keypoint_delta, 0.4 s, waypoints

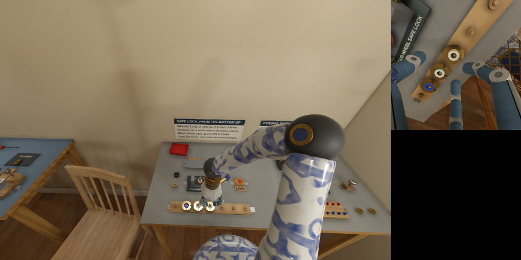R 68 718 349, 1 100 0, 8 0 -100, 50, tips 0 -58 147, 18 10 146, -18 10 147. Base. Camera 805, 0 64 77, 100 0 0

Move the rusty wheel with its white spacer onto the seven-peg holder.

R463492612500500500500500500t500500500i500500500m500500500 B500500500
